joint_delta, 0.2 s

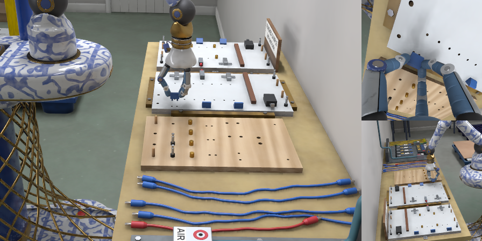R joints -5 34 -16 120 20 29 -26, 447 -57 64, -1 1 -100, 100 -1 -1, 16, tips 0 -34 146, 6 4 145, -6 4 145. Torso joints 587. Base. Camera 427 -1410 681, 2 88 -47, 100 -1 2

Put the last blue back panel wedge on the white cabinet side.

R503504503500501495496485t500518493i486486488m512487490 B500500500
